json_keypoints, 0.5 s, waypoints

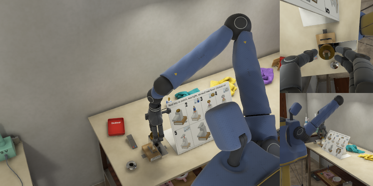R 539 -15 152, 0 0 -100, -95 32 0, 53, tips 0 -39 177, 15 37 178, -15 37 178. Camera -303 623 1316, 64 -42 -64, -56 -83 -2
{"arm": {"points": [539.4, -14.5, 271.6, 573.8, -26.3, 151.5, 504.4, -2.8, 151.7], "thumb": [0.0, -38.5, 176.6], "index": [15.2, 37.1, 177.9], "middle": [-15.2, 37.4, 178.2]}}

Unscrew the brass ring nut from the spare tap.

{"arm": {"points": [538.2, -15.5, 271.2, 548.6, -50.8, 151.2, 527.3, 19.4, 151.1], "thumb": [0.0, -37.9, 176.5], "index": [15.2, 36.7, 177.9], "middle": [-15.2, 37.7, 178.2]}}
